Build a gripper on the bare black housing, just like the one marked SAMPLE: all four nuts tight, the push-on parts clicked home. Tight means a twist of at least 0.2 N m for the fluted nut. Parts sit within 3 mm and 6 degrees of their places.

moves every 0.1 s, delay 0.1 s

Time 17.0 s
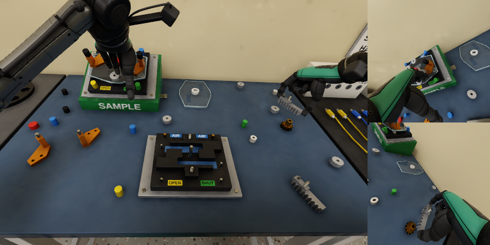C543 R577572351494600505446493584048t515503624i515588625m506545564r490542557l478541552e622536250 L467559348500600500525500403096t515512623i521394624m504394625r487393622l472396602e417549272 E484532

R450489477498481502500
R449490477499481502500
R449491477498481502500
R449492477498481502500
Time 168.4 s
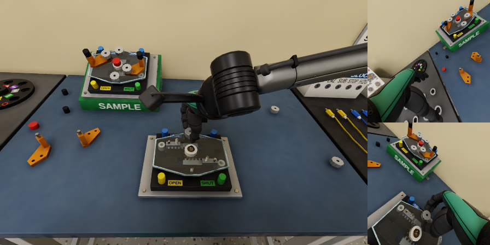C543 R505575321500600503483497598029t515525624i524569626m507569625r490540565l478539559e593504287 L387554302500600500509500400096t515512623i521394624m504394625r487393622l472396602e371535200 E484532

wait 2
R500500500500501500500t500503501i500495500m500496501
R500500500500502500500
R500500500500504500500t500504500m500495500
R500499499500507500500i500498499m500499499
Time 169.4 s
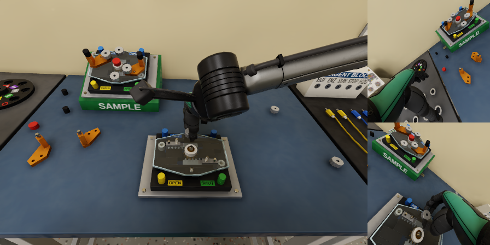C543 R505575321500600503503497600020t514529624i524565625m506564624r490540564l479539558e587502290 L387554302500600500509500400096t515512623i521394624m504394625r487393622l472396602e371535200 E484532

R499499501500562500500t504520494i498490497r500500497l500500498
R499499501500564499500t504521493i498488496m500492497l500500498e445499516
R499499501499563499500i498488497r500500497l500500498e449495508
R499499501500559500500t505519494i498489497m500494498l500501498e455486499
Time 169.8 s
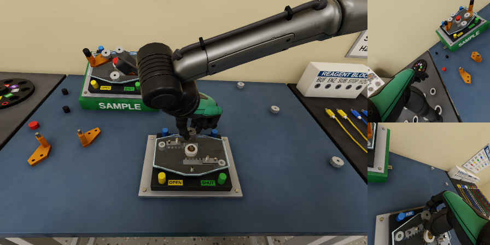C543 R506575321502600502574497567018t513530624i524564625m506563624r491540561l479539555e566499298 L387554302500600500509500400096t515512623i521394624m504394625r487393622l472396602e371535200 E484532

R499499501500539500500t505517495i498491497r499501497l500501498
R500499501500516500500t505514496i499492498m500496499l500501498
Rt505511497i499493498m500497499l500501498
Rt504509498i499494498r500501499
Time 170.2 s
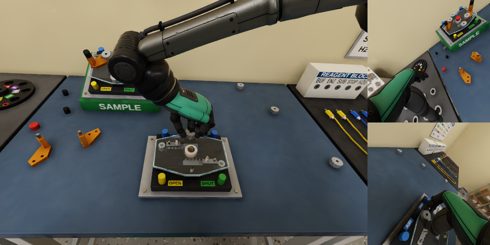C543 R505576321504600501598496517018t514530624i524564625m506563624r490541557l478540553e554497298 L387554302500600500509500400096t515512623i521394624m504394625r487393622l472396602e371535200 E484532

Rt503507499i499495499m500498500
R500499501500497500500t501503500i500498500m500499500
R500499501500490500500t500500499i500501500m500501500r500499501l500499501
R500500501500470500500t500499500i500501500e513491494
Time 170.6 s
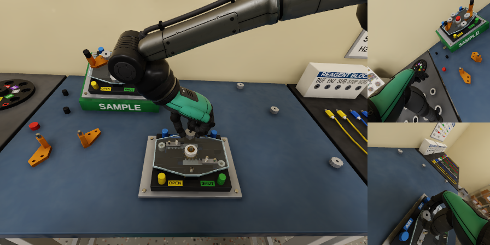C543 R505575321504600501598496520020t514528624i524565626m506563625r490542557l478541551e554497298 L387554302500600500509500400096t515512623i521394624m504394625r487393622l472396602e371535200 E484532

R501500501500450500500t500499500i500502500m500502500l500500501
R501499499500439500500t500498500i500503500m500502500e541491488
R501499498500437500500t500498500i500503500m500503500e550495485
R501500498500437500500t500498499e561508485
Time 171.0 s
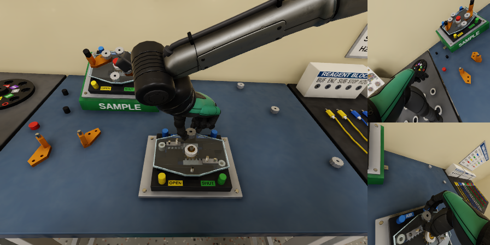C543 R505575321502600502563497578026t514526624i524567626m506566625r490541558l478541553e564493295 L387554302501600500509500400096t515512623i521394624m504394625r487393622l472396602e371535200 E484532

R501500499500437500500t500499500i500502500r500500502l501499502e571525484
R502500500500438501500t501499500m500501500r500500504l501498503e575544481
R502500500500440501500m500501500r500499504l500499502
R502500500500445501500r500498503l500500502
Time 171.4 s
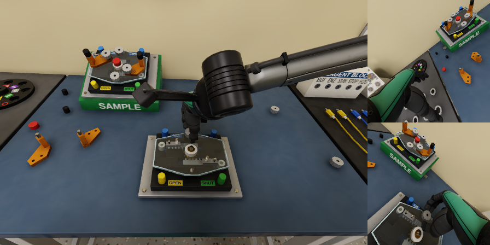C543 R505575321500600502480498598029t514524624i524570626m506568625r490540561l479539555e590502288 L387554302501600500509500400096t515512623i521394624m504394625r487393622l472396602e371535200 E484532

R501500500501451501500r500500502l500500502
R500500501500454501500r500500502
R501499502500456501500r500500502l501500502
R501499502500458501500r500500502e506519499
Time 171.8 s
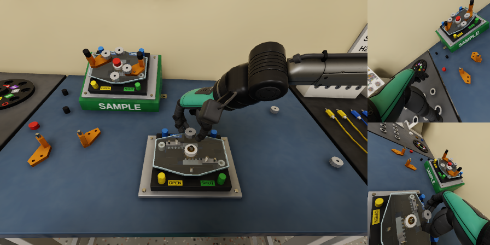C543 R505575321499600502422498562030t515524624i524570626m506569625r490539564l478539557e605514280 L387554302501600500509500400096t515512623i521394624m504394625r487393622l472396602e371535200 E484532

R501500501499458501500l500500502e501523507
R501501501499455500500r500501501l500500502e493526515 Le500501500
R501500502499451500500r500501501e486523520
R500500501498446500500
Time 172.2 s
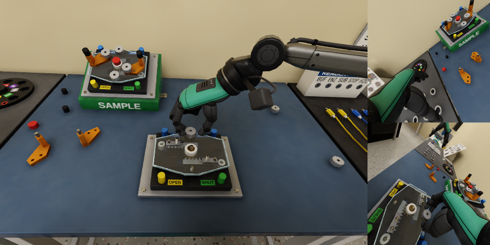C543 R506575321499600501400498505030t515524624i524570626m506569625r490540565l478539559e606521281 L387553302500600500509500400096t515512623i521394624m504394625r487393622l472396602e371535200 E484532

R499499501498442500500
R499499500498454501500
R499499500499476501500
hold
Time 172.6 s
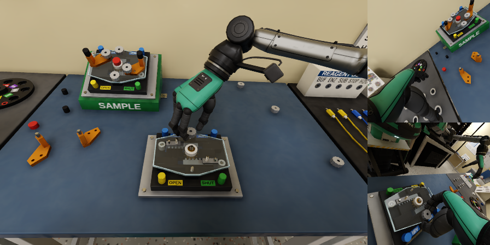C543 R506575321498600498419497441030t515524624i524570626m506569625r490540566l479539560e595526292 L387554302500600500509500400096t515512623i521394624m504394625r487393622l472396602e371535199 E484532

hold
R500500499
hold
hold
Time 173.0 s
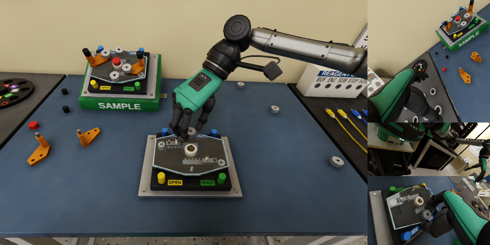C543 R505575321498600498420497439030t515524624i524570626m506569625r490540566l479539560e593527294 L387553302500600500509500400096t515512623i521394624m504394625r487393622l472396602e371535200 E484532

R499500500
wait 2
Ri499498499
R500499499500501500500t500504500i499494499m500495500
R500499499500502500500i500495500
